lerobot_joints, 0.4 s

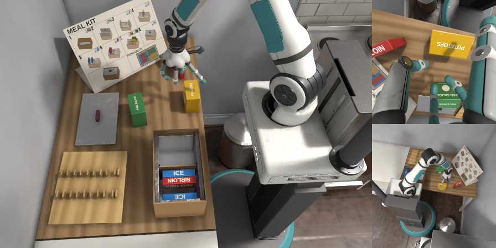R joints 48 36 116 1 29 -97, 374 -340 152, 0 1 -100, 67 74 1, 51, tips 0 -34 147, 113 -36 129, 20 27 147, -20 27 147, -113 -37 129. Torso joints 892. Base. Camera 421 544 1112, -6 -56 -83, -100 6 3
{"j1.pos": 47.6, "j2.pos": 35.8, "j3.pos": 116.1, "j4.pos": 1.1, "j5.pos": 28.5, "j6.pos": -96.5, "grip.pos": 32, "thumb_x.pos": 0.0, "thumb_y.pos": -33.5, "thumb_z.pos": 146.7, "index_x.pos": 112.9, "index_y.pos": -36.2, "index_z.pos": 129.3, "middle_x.pos": 19.8, "middle_y.pos": 27.1, "middle_z.pos": 146.6, "ring_x.pos": -20.0, "ring_y.pos": 27.1, "ring_z.pos": 146.8, "little_x.pos": -112.7, "little_y.pos": -36.7, "little_z.pos": 129.0, "t1.pos": 891.7, "forward.pos": 0.0, "left.pos": 0.0, "turn_left.pos": 0.0}

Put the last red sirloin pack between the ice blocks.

{"j1.pos": 55.6, "j2.pos": 45.7, "j3.pos": 98.5, "j4.pos": 0.0, "j5.pos": 35.9, "j6.pos": -93.4, "grip.pos": 32, "thumb_x.pos": 0.0, "thumb_y.pos": -32.9, "thumb_z.pos": 146.7, "index_x.pos": 112.9, "index_y.pos": -36.1, "index_z.pos": 129.4, "middle_x.pos": 19.2, "middle_y.pos": 26.4, "middle_z.pos": 146.6, "ring_x.pos": -20.0, "ring_y.pos": 27.2, "ring_z.pos": 146.8, "little_x.pos": -112.8, "little_y.pos": -36.8, "little_z.pos": 128.9, "t1.pos": 891.7, "forward.pos": -0.1, "left.pos": 0.1, "turn_left.pos": 0.0}
